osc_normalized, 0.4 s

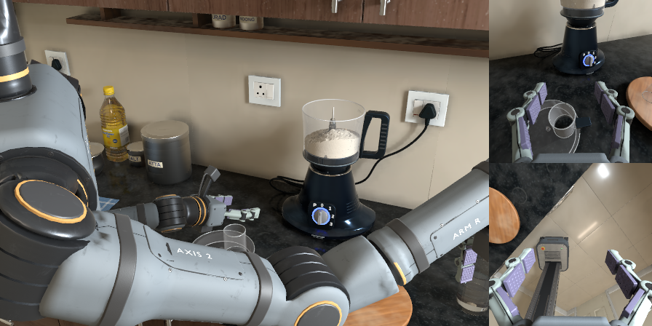R 641 -217 290, 0 0 -100, 0 -100 0, 106. L 441 341 179, 81 45 -38, 49 -87 0, 77. Camera 149 -611 801, 27 85 -45, 95 -32 -3

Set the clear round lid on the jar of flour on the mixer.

[0.000, 0.000, 0.000, 0.000, 0.000, 0.000, -1.00, -0.205, -0.053, -0.336, 0.001, -0.003, 0.051, -0.55]
